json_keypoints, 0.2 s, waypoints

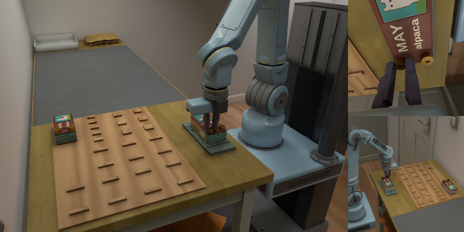R 338 120 847, 0 0 -100, -100 1 0, 15. Camera 714 749 1247, -34 -83 -45, -92 38 -1
{"arm": {"points": [337.1, 119.3, 966.9, 355.3, 119.5, 847.0, 320.0, 119.7, 846.8]}}

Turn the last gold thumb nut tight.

{"arm": {"points": [337.7, 122.5, 966.0, 347.7, 118.3, 846.0, 329.1, 126.7, 845.9]}}
